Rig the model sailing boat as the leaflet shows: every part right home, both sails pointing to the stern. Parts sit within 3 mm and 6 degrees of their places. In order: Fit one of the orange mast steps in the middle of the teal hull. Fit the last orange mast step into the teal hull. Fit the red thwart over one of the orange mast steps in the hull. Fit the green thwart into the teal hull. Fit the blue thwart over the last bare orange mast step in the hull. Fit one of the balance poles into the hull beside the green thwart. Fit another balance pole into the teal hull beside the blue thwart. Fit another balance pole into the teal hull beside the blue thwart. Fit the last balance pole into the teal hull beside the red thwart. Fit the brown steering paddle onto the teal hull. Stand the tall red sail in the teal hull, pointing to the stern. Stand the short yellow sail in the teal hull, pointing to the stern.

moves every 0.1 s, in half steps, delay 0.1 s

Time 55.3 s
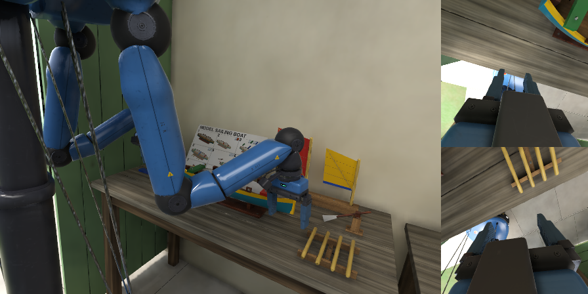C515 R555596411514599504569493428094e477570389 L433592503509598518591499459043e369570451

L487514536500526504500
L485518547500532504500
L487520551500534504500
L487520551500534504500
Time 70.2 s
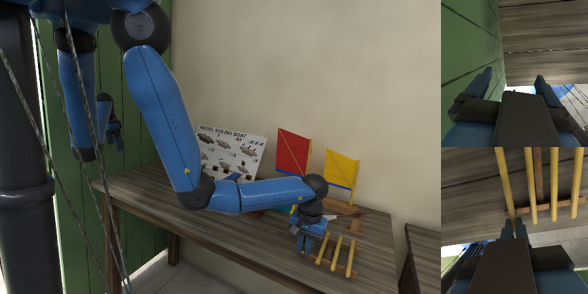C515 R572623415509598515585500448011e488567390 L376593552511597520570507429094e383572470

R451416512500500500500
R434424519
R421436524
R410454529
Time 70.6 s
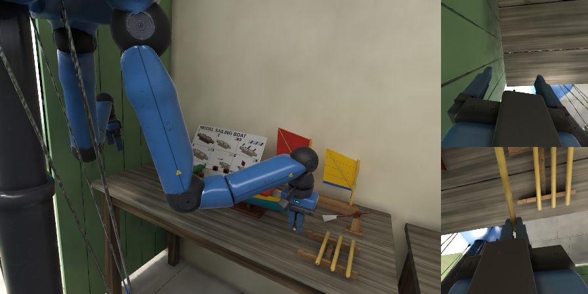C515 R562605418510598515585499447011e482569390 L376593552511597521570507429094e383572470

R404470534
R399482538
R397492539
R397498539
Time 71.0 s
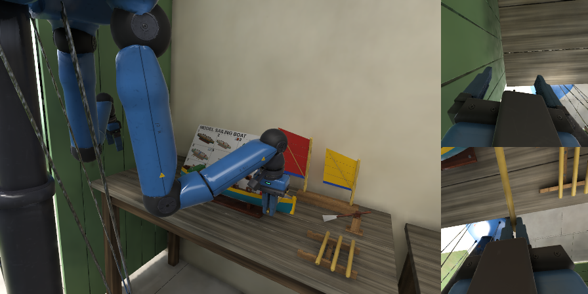C515 R542598426510598515585499447011e468572388 L376593552511597520570507429094e383572470

R397500539
R400500540
R400502540
R398502540
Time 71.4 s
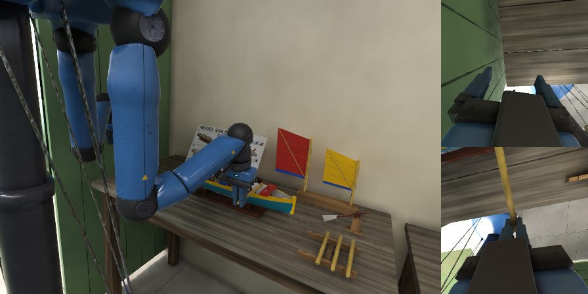C515 R519597435510598515585499447011e456572381 L376593552511597520570507429094e383572470

R398500540
R398502540
R398506540
R401510543
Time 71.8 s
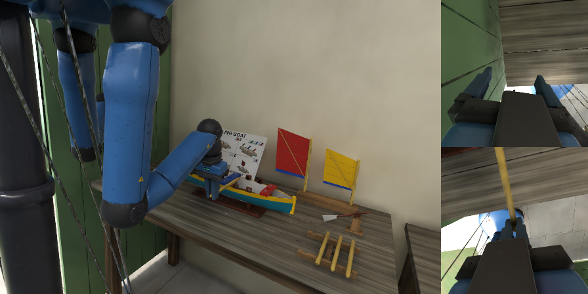C515 R497597444510598514585499447011e452571373 L376593552511597520570507429094e383572470

R402514545
R403522547
R405528548
R417530550
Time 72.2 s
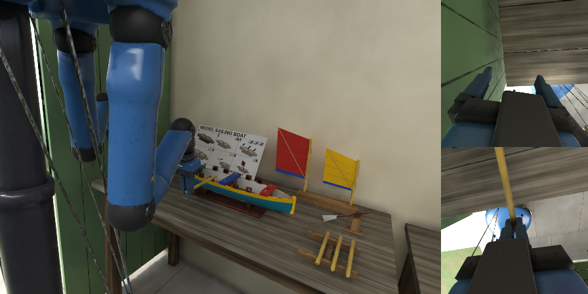C515 R476600454511598515585499447011e457571371 L376593552511597521570507429094e383572470

R428532550
R451524544
R475514534
R492506518
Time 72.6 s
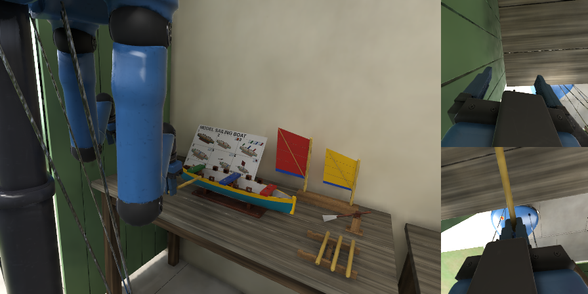C515 R461607464510598515585499447011e459572379 L376593552511597520570507429094e383572470

R498502505
hold
hold
R503500507
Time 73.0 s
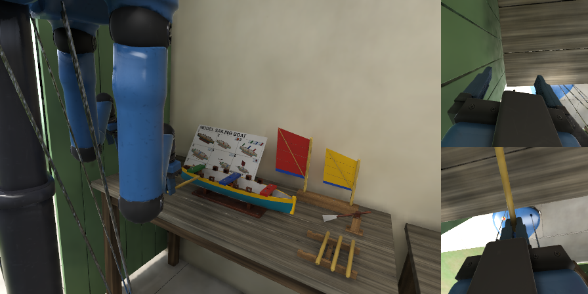C515 R460607466510598515585500447011e459572381 L376593552511597520570507429094e383572470

R508500514
R510500518
R511500521
R518498532
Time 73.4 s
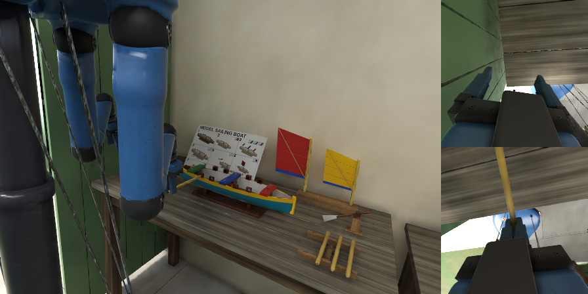C515 R462608469510598515585500448011e459572383 L376593552511597520570507429094e383572470

R526498541
R530498550
R532500556
R535500557
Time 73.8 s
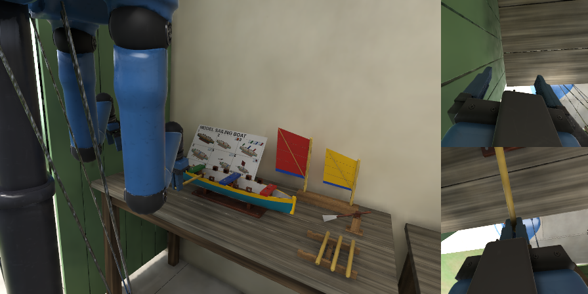C515 R467607477509598515585500448011e459572392 L376593552511597521570507429094e383572470

R534498555
R526498546
R518498534
R514498522
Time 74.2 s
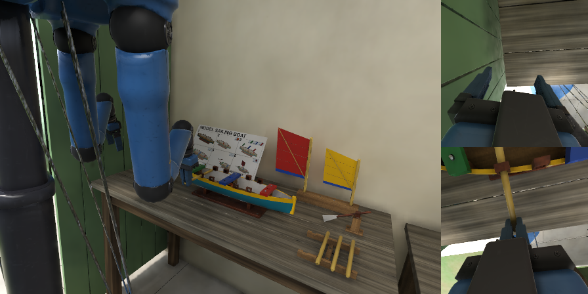C515 R474607489509598515585500448011e461570403 L376593552511597520570507429094e383572470

R511500517
R511500517
R509500516
R505498511
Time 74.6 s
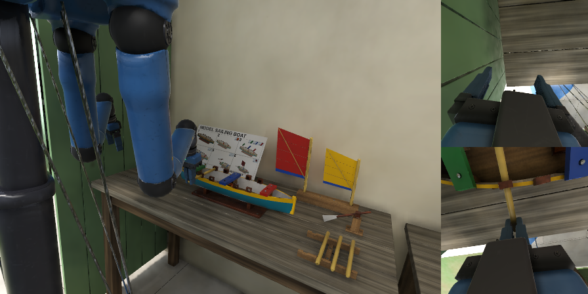C515 R477608494510598515585500447011e462569408 L376593552511597521570507429094e383572470

hold
hold
R503500501
hold
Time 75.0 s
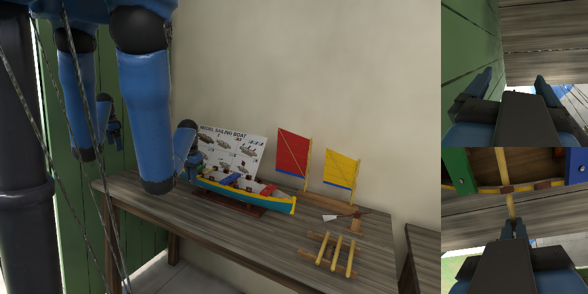C515 R478607495509598515585500448011e462568409 L376593552511597520570507429094e383572470

hold
hold
R501500502500500500517
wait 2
R501500502
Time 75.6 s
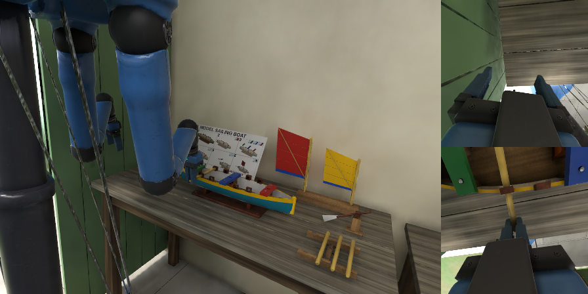C515 R478607495509598515585500448015e462568409 L376593552511597521570507429094e383572470

hold
hold
R499490498
R499476498
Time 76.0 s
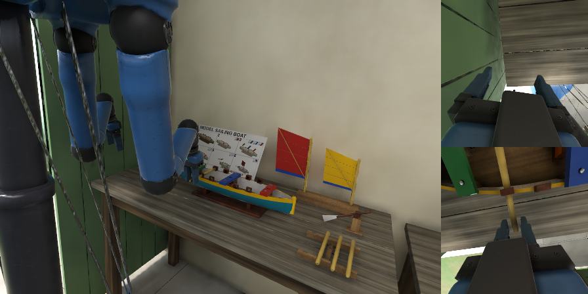C515 R478607495509598515585500448028e462568409 L376593552511597520570507429094e383572470

R511464491
R535458475
R557468455
R573488441
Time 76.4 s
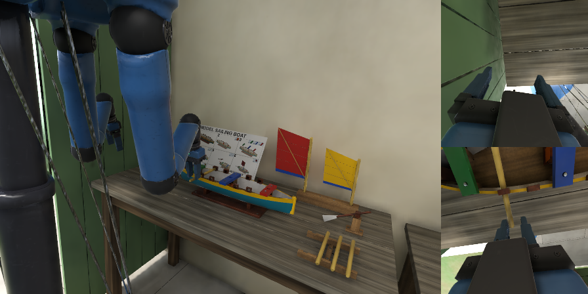C515 R481600493509598515585500448028e463568409 L376593552511597520570507429094e383572470

R582504436
R583514433500500500500
R583516433
R582516436
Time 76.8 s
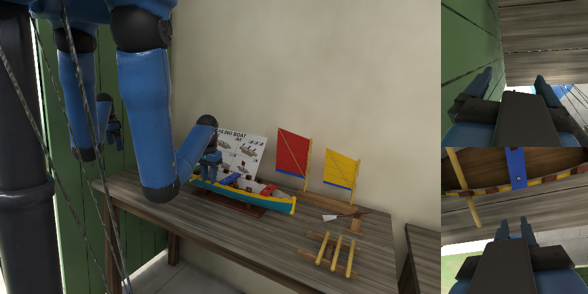C515 R498600479509598515585501448028e466570400 L376593552511597520570507429094e383572470

R582516438
R583518435
R583516435
R583516435
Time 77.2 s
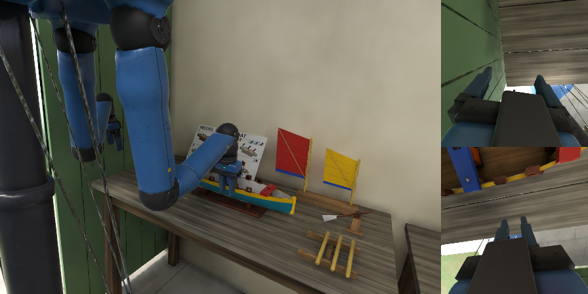C515 R516604464509598516585501448028e466571393 L376593552511597520570507429094e383572470

R583516435
R583518435
R583516435
R585516434
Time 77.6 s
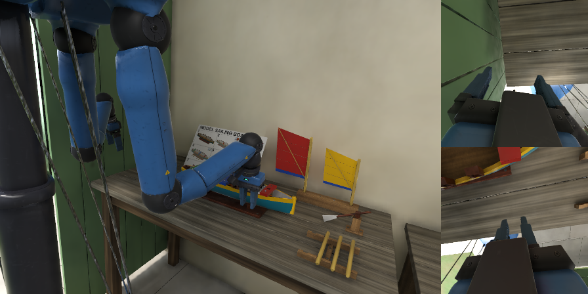C515 R534607449508598516585501448028e469571392 L376593552511597520570507429094e383572470

R586516436
R584516437
R584516437
R585516434
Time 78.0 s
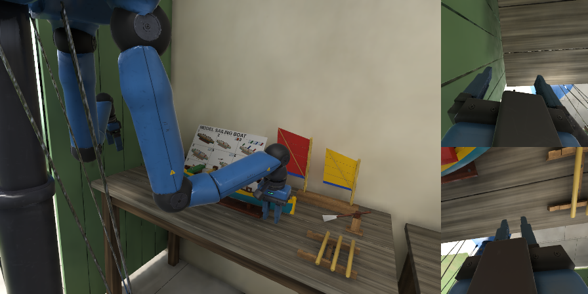C515 R552611435508598516585501448028e476570392 L376593552511597520570507429094e383572470

R583516435
R583518435
R580522438
R575528445
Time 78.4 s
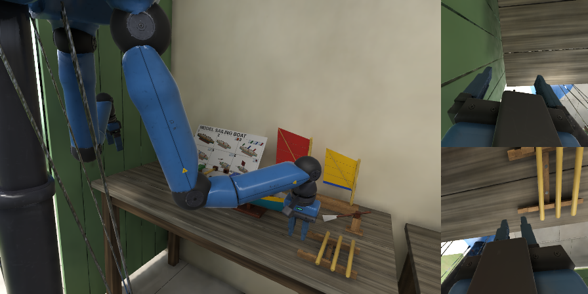C515 R570615420509598516585501448028e488567391 L376593552511597520570507429094e383572470

R557532459
R531532476
R511524491
R504510498
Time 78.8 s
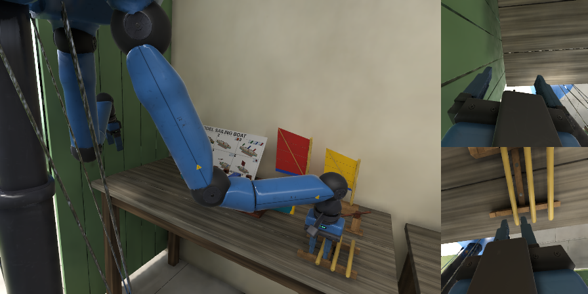C515 R582622410508598516585501448028e498563389 L376593552511597521570507429094e383572470

R500502500
hold
hold
R500512500
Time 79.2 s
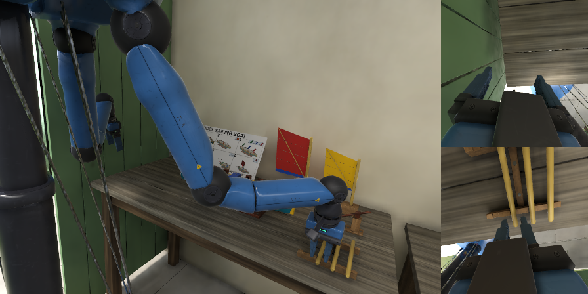C515 R582623410509598515585500448028e498563389 L376593552511597520570507429094e383572470

R499524498
R497530499
R500526500
R500514500
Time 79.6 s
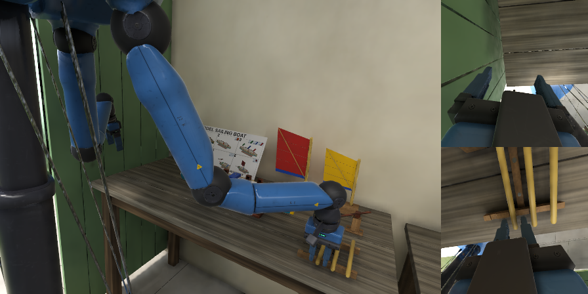C515 R582628410509598515585500448028e498563389 L376593552511597520570507429094e383572470

R500504500
hold
R500500500499502498472
hold
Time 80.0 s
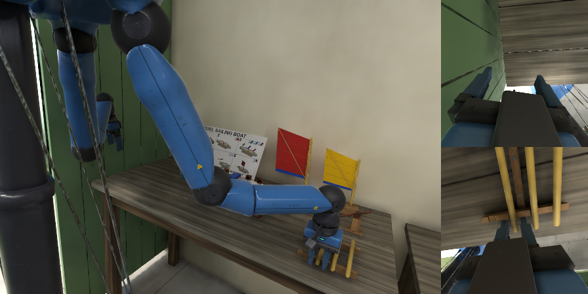C515 R582630410509598515585500448028e498563389 L376593552511597520570507429094e383572470

R498498501500500500500
hold
R500500500
hold
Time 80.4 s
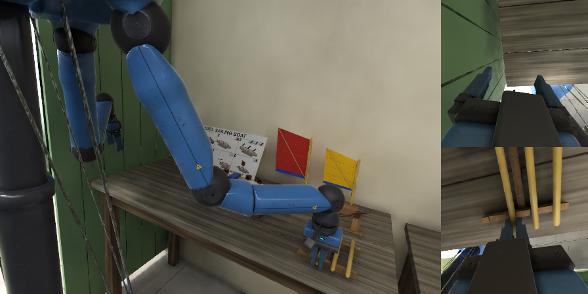C515 R582630410510598515585500447011e498563389 L376593552511597520570507429094e383572470

hold
hold
R499484498
R497464499
R487444505
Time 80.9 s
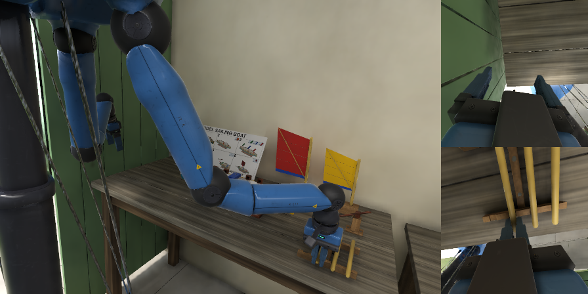C515 R582627410510598515585500447011e498563389 L376593552511597520570507429094e383572470

R473430513
R453424522
R432424530
R420432536
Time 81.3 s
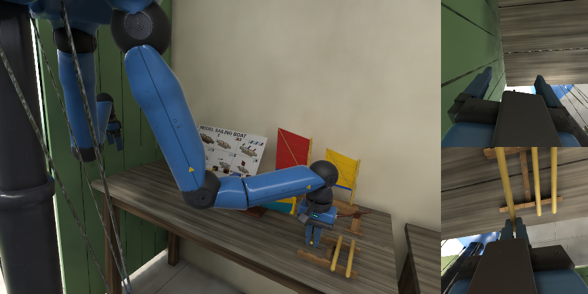C515 R574612413510598515585499447011e492566390 L376593552511597521570507429094e383572470

R413442541
R407454541
R402466541
R398478540
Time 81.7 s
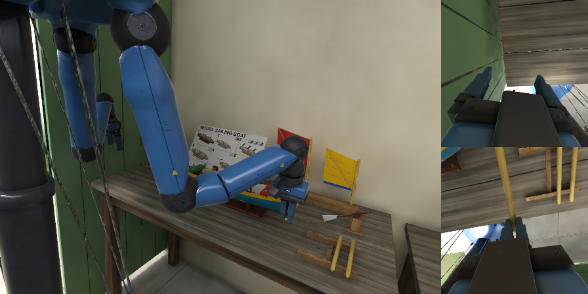C515 R555600422510598515585499447011e480570390 L376593552511597520570507429094e383572470

R395486539
R393492540
R393498540
R395500539
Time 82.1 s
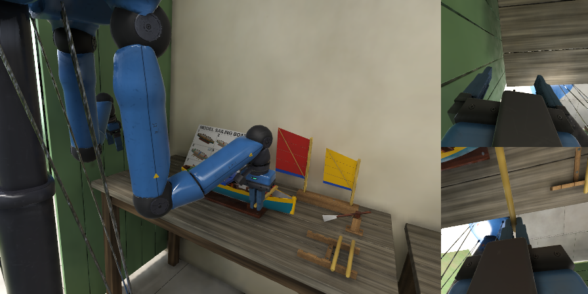C515 R533597431510598514585499447011e465572387 L376593552511597520570507429094e383572470

R394502538
R392502538
R393502540
R393504540
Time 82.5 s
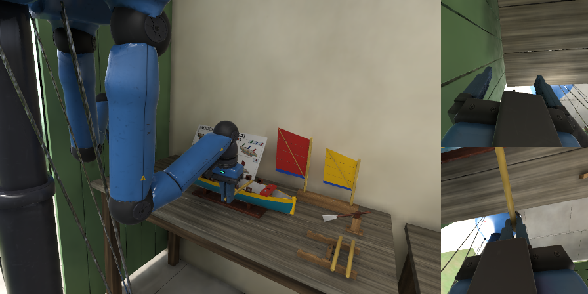C515 R510597440511598514585499447011e454572379 L376593552511597520570507429094e383572470

R395508539
R395514539
R397522539
R405534537
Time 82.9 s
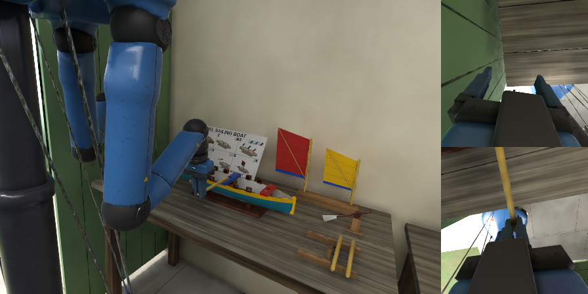C515 R487599449511598514585498447011e454571371 L376593552511597520570507429094e383572470

R418540536
R447532535
R474520530
R490510517
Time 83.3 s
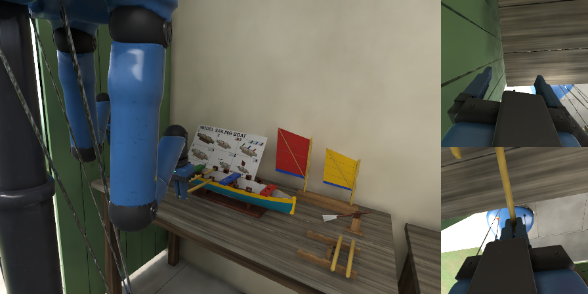C515 R473606457510598515585499447011e458571371 L376593552511597520570507429094e383572470

R496504506
hold
hold
hold
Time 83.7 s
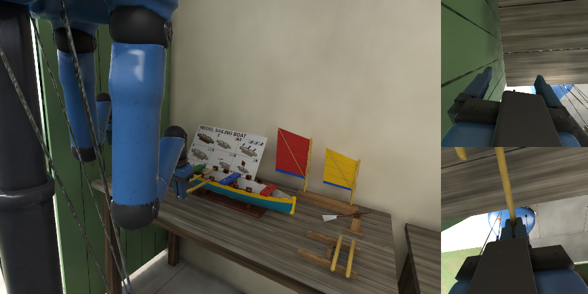C515 R472607458510598515585500447011e458572373 L376593552511597520570507429094e383572470

hold
R505500507500498500500
R510498513
R512498519
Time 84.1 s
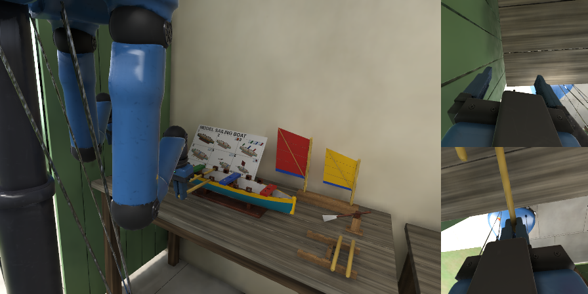C515 R472607459510598515585500448011e458572373 L376593552511597520570507429094e383572470

R514498522502500499500
R519500531
R525500544
R530500552
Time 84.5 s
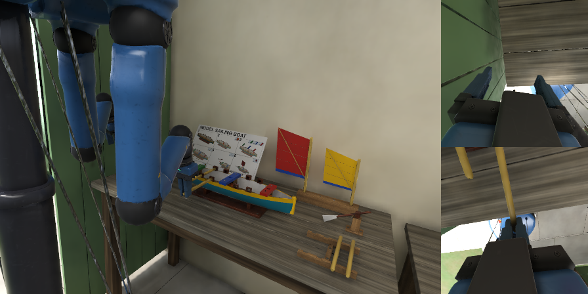C515 R476607465510598516585500448011e458572379 L376593552511597521570507429094e383572470

R535498559
R537498563
R534500560
R529500549
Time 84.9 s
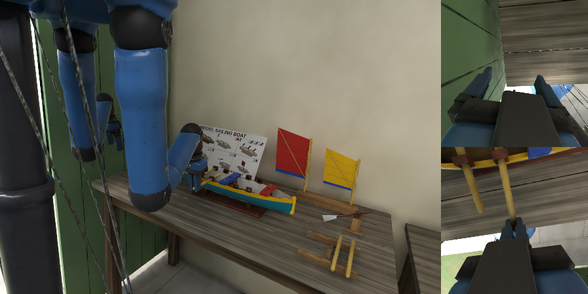C515 R484607478510598515585500448011e461572392 L376593552511597520570507429094e383572470

R522498538
R516498528
R513498521
R511498517
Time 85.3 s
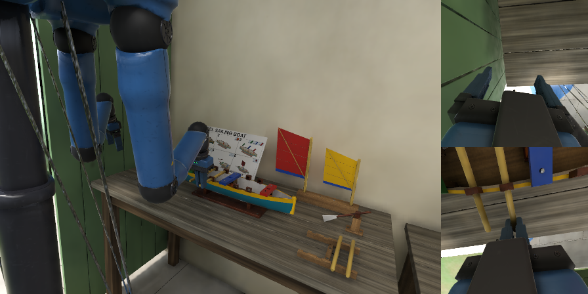C515 R489607486510598515585500448011e464570401 L376593552511597520570507429094e383572470

R509498516
R506500510
hold
hold
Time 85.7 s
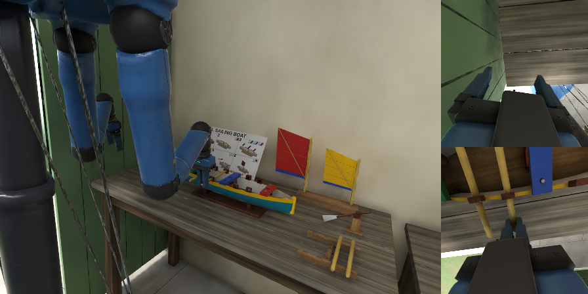C515 R490607488510598515586500448011e465570405 L376593552511597521570507429094e383572470

hold
R501498502500500500517
hold
hold
hold
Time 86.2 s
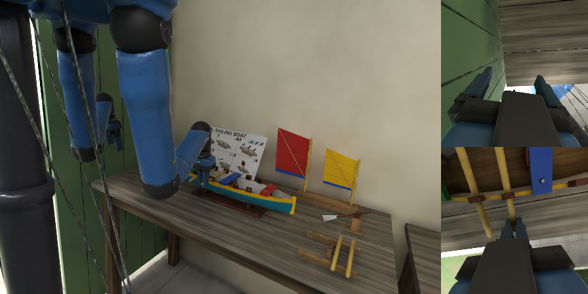C515 R490607488509598515586500448011e465569405 L376593552511597521570507429094e383572470

R501500502
hold
R500496500
R499482498
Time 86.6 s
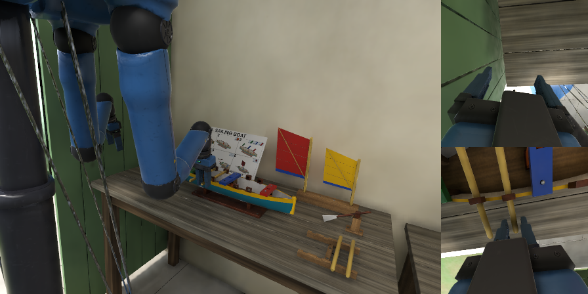C515 R491607489509598515586500448028e465569405 L376593552511597520570507429094e383572470

R505466496
R526460478
R551464457
R570482440
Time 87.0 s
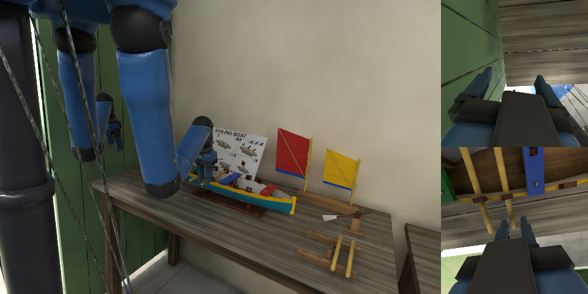C515 R493601487510598516586500448028e466569405 L376593552511597520570507429094e383572470

R583502433
R587514429
R587516429
R586518430
